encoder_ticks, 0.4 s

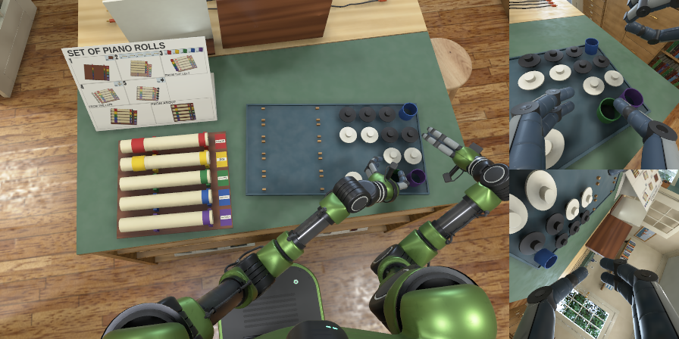R joints 56 15 106 36 -93 -99, 516 -517 173, 80 53 -27, -13 59 79, 17, tips 0 -18 145, 12 17 147, -12 16 147. L joints -59 24 85 31 -52 86, 446 -395 111, 61 -50 -62, -61 -79 5, 56, tips 0 37 146, 12 -36 146, -12 -36 147. Torso joints 608. Base. Camera 159 47 1194, 30 -3 -95, -12 -99 0
2690,2217,3256,2463,985,926,17,0,-18,145,12,17,147,-12,16,147,1381,2317,3016,2400,1462,3030,56,0,37,146,12,-36,146,-12,-36,147,608,0,0,2048

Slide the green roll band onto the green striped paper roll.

2689,2217,3256,2463,985,925,17,0,-17,146,12,17,147,-12,17,147,1352,2346,2922,2454,1512,2896,56,0,37,146,12,-37,146,-12,-36,147,608,0,0,2048
